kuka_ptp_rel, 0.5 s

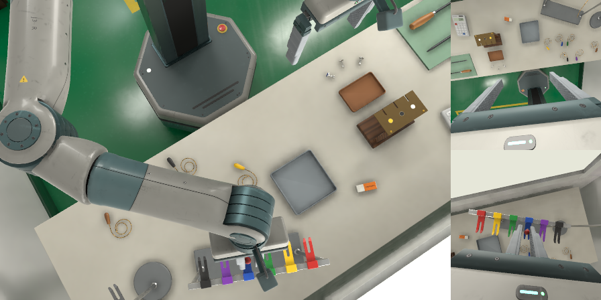R joints 93 34 -92 78 -106 82 -113, 796 -272 1127, 32 -12 -94, -37 -93 0, 20. L joints 105 23 -78 106 -72 103 -94, 519 58 1284, 0 0 -100, 0 -100 0, 128. Torso joints 834. Camera 712 -276 1931, -17 10 -98, 53 85 0

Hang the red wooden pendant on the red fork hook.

R: PTP_REL {A1 -0.02, A2 0.49, A3 0.00, A4 0.46, A5 -0.03, A6 -0.02, A7 -0.02}
